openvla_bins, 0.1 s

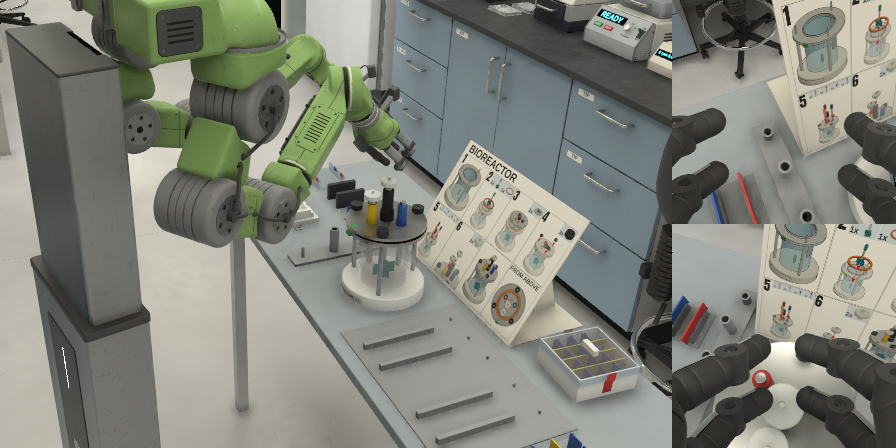R 123 -140 1724, 43 43 79, 73 36 -59, 13, tips 19 -15 147, 18 15 146, -18 15 147, -18 -15 147. L 110 -215 1919, 70 62 34, -1 49 -87, 70, tips 18 43 147, 18 -43 147, -18 -43 147, -18 43 147. Base. Camera 1033, 3 -87 -49

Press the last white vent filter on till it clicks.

127 125 124 128 128 128 75 128 123 128 128 132 128 128 132 128 128 124 128 128 128 128 128 128 128 141 128 128 128 128 128 128 128 128 128 128 128 128 128 128 128
